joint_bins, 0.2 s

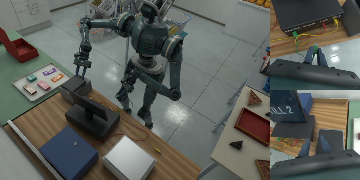R joints 68 65 -79 117 51 -48 38, 525 -218 218, 64 29 -71, 42 -91 1, 35. L joints 29 31 -60 127 19 -85 45, 396 52 125, 51 -25 -82, -43 -90 1, 16. Torso joints 467. Base. Camera 1037 569 1080, -58 -35 -74, -61 79 10

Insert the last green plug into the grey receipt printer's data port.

128 128 128 128 128 128 128 80 128 128 128 128 128 128 128 0 128 127 101 132
